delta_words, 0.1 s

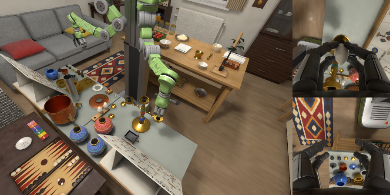R -591 701 1316, 0 100 0, 87 0 -50, 65, tips 18 -40 146, 18 40 146, -18 40 146, -18 -40 146. L 142 636 492, 1 100 -1, -37 0 -93, 10, tips 19 13 145, 18 -13 145, -18 -13 145, -18 13 145. Base. Camera 883, 7 72 69, 100 -10 0

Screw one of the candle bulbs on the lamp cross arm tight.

R right 0 tipaway 0 open 1t500500500i500500500m500500500r500500500 L up 1 near 1 cw 23 close 10t499490496i500516493m500514494r500487494 B500500500
